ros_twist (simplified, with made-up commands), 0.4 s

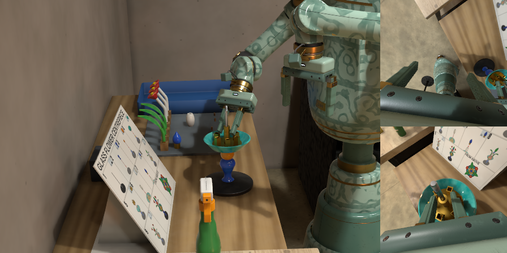R 467 -1 184, 55 46 -70, 65 -76 1, 31. L 409 345 361, -1 0 -100, 42 -91 0, 110. Base. Camera 1118 1500 847, -31 -88 -37, -94 35 -4

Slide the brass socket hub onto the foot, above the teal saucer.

right_twist: {linear: {x: -0.009, y: -0.007, z: 0.008}, angular: {x: 0.00, y: 0.00, z: 0.00}}
right_gripper: {position: 0.032}
left_twist: {linear: {x: 0.000, y: 0.000, z: 0.000}, angular: {x: 0.00, y: 0.00, z: 0.00}}
left_gripper: {position: 0.110}
cmd_vel: {linear: {x: 0.000, y: 0.000}, angular: {z: 0.000}}
